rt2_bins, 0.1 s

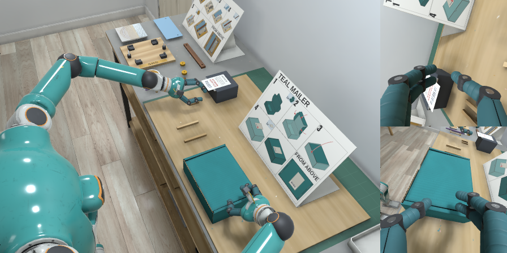R 581 -132 138, 0 80 -60, 95 18 24, 40, tips 0 -29 145, 12 28 146, -12 28 146. L 685 374 124, 87 -26 -42, -48 -23 -85, 24, tips 0 22 146, 12 -20 147, -12 -20 147. Base. Camera 211 -592 1091, 27 62 -74, 92 -40 0

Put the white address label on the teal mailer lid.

0 128 128 128 128 128 128 174 128 128 128 128 128 128 128 128 128 128 141 129 135 120 119 205 128 128 128 128 128 128 128 128 128 128 128 128
